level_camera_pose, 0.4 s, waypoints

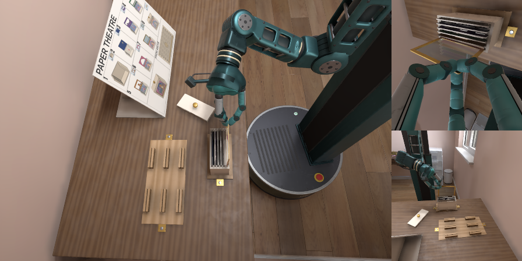R 26 612 297, 0 84 -55, 50 47 73, 0, tips 0 -6 151, 6 3 151, -8 5 153. Base. Camera 788, -9 91 40, 99 10 0
R506653324500584445550547573000t500500500i500500500m500500500 B500500500

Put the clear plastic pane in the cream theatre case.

R506655324500583444549549572025t500519487i475486479m530482476
